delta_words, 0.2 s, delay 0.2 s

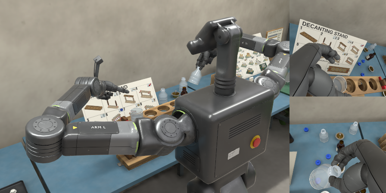R 274 589 1479, -43 87 -25, -14 20 97, 17, tips 16 30 124, 24 63 125, 6 62 125, -10 42 56, -22 42 51. L -126 522 1095, 76 47 45, 59 -22 -78, 78, tips 15 -1 125, 24 -93 125, 7 -93 125, -10 -40 66, -21 -39 60. Base. Camera 910, -2 45 89, 100 4 0

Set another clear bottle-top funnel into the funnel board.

R left 47 up 74 near 58 tipnear 6 ccw 1 tipleft 11 close 15t500513497i499493498m500493497r500500500l501499501 L right 29 up 13 away 11 tipaway 4 ccw 2 tipright 12 close 1t500500500i500500500m500500500r500500500l500500500 B500500500
